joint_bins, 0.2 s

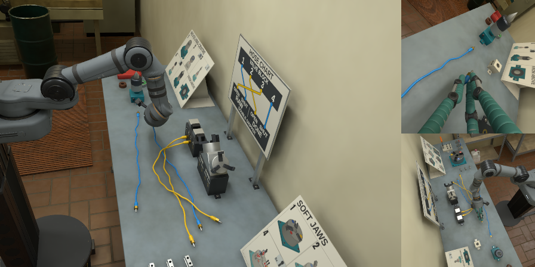R joints 14 -5 58 111 -94 -55 119, 557 118 85, 2 70 -71, -1 71 70, 16. Torso joints 878. Base. Camera 325 -1077 1025, 29 72 -63, 95 -29 11

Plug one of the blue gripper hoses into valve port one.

125 136 112 162 175 143 100 1 128 128 128 128
